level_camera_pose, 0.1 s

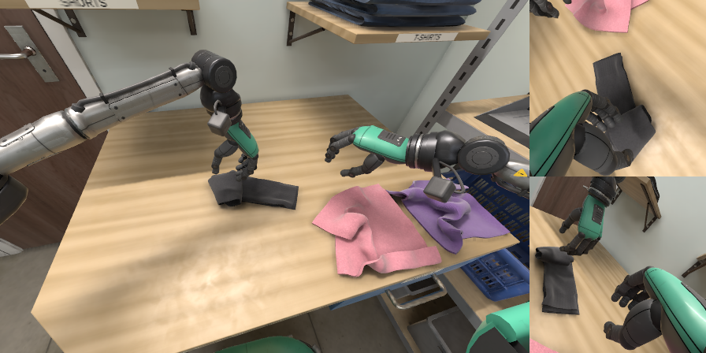R 179 309 330, -33 90 29, -68 -44 59, 30, tips 15 24 124, 21 70 125, 4 69 125, -13 71 122, -28 72 109. L -71 346 331, -45 89 -6, -88 -46 -15, 42, tips 15 -18 124, 21 -75 126, 4 -76 125, -13 -76 122, -28 -78 109. Base. Head -12 36. Camera 1232, 3 73 68, 100 -4 0
R545577333467590529432456559030t500500500i500500500m500500500r500500500l500500500 L482586333455589494412454485042t500500500i500500500m500500500r500500500l500500500 B500500500 E500500

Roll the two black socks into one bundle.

R545577333467590529432456559031i500499500 L480586332471596495407470480046t500502500i500498500m500498500r500498500l500498500
